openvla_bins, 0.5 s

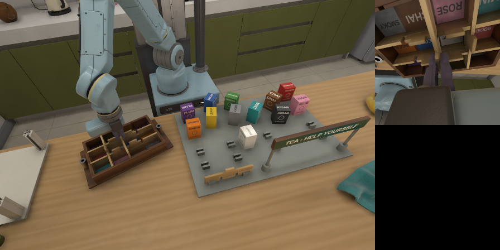R -221 33 638, 6 69 72, -85 41 -32, 5. Base. Camera 555, -6 -69 -72

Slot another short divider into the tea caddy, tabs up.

129 135 135 128 128 128 8 128 128 128
